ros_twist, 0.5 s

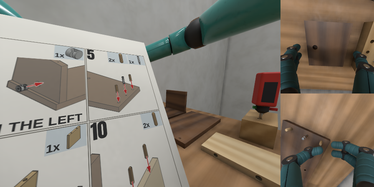R 595 -270 52, 0 -1 -100, 88 47 -1, 17, tips 0 -18 129, 12 16 131, -12 16 131. L 517 7 49, 1 0 -100, -2 100 0, 126, tips 0 75 145, 12 -74 147, -12 -74 146. Base. Camera 173 -52 201, 82 -56 -14, -57 -83 0

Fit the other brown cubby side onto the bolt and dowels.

right_twist: {linear: {x: 0.000, y: 0.000, z: 0.000}, angular: {x: 0.00, y: 0.00, z: 0.00}}
right_gripper: {position: 0.017}
right_thumb: {thumb_x: 0.000, thumb_y: 0.000, thumb_z: 0.000}
right_index: {index_x: 0.000, index_y: 0.000, index_z: 0.000}
right_middle: {middle_x: 0.000, middle_y: 0.000, middle_z: 0.000}
left_twist: {linear: {x: -0.001, y: 0.000, z: -0.059}, angular: {x: 0.00, y: 0.00, z: 0.00}}
left_gripper: {position: 0.126}
left_thumb: {thumb_x: 0.000, thumb_y: 0.000, thumb_z: 0.000}
left_index: {index_x: 0.000, index_y: 0.000, index_z: 0.000}
left_middle: {middle_x: 0.000, middle_y: 0.000, middle_z: 0.000}
cmd_vel: {linear: {x: 0.000, y: 0.000}, angular: {z: 0.000}}
